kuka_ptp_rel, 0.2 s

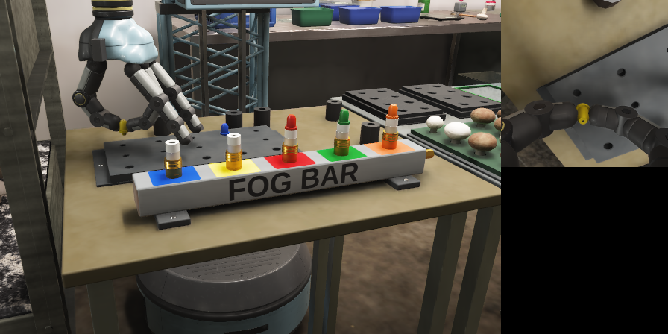R joints 43 45 18 109 -27 29 -69, 613 -295 48, 1 0 -100, 44 90 0, 9, tips 0 -19 158, 30 112 167, 0 14 160, -30 112 167. Torso joints 603. Camera 1384 -299 293, -89 25 -39, 27 96 0

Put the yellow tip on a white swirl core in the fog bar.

PTP_REL {A1 -1.86, A2 -0.89, A3 1.30, A4 -2.65, A5 1.35, A6 3.85, A7 0.78}
GRIP(0.0)
SET_index({index_x 0.0, index_y -5.6, index_z 3.8})
SET_ring({ring_x 0.0, ring_y -3.8, ring_z 2.5})
